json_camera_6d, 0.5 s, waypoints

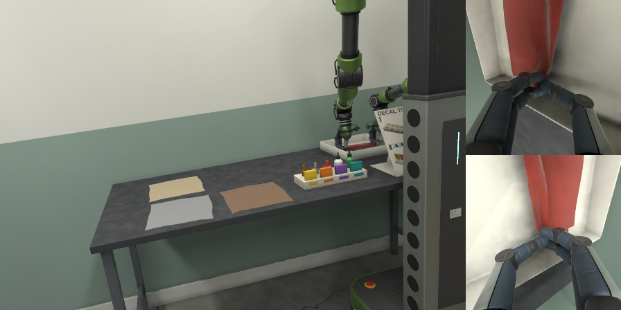R 781 -76 1920, -1 72 69, -25 -67 70, 0, tips 0 0 140, 12 3 143, -12 7 145. L 580 -40 1881, 0 72 69, 25 67 -70, 0, tips 0 4 141, 12 -8 145, -12 -1 142. Base. Camera 1331, -12 -96 -25
{"right": {"position": [0.781, -0.076, 1.920], "rotation": [-0.968, 0.169, -0.184, -0.250, -0.670, 0.699], "gripper": 0.000, "thumb": [0.000, 0.000, 0.140], "index": [0.012, 0.003, 0.143], "middle": [-0.012, 0.007, 0.145]}, "left": {"position": [0.580, -0.040, 1.881], "rotation": [0.967, -0.173, 0.187, 0.254, 0.670, -0.697], "gripper": 0.000, "thumb": [0.000, 0.004, 0.141], "index": [0.012, -0.008, 0.145], "middle": [-0.012, -0.001, 0.142]}, "base": [0.000, 0.000, 0.000]}

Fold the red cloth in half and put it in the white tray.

{"right": {"position": [0.781, -0.076, 1.920], "rotation": [-0.968, 0.168, -0.184, -0.250, -0.670, 0.699], "gripper": 0.012, "thumb": [0.000, -0.017, 0.145], "index": [0.012, 0.015, 0.146], "middle": [-0.012, 0.015, 0.147]}, "left": {"position": [0.579, -0.040, 1.880], "rotation": [0.967, -0.173, 0.187, 0.254, 0.670, -0.697], "gripper": 0.012, "thumb": [0.000, 0.017, 0.146], "index": [0.012, -0.016, 0.147], "middle": [-0.012, -0.015, 0.147]}, "base": [0.000, 0.000, 0.000]}
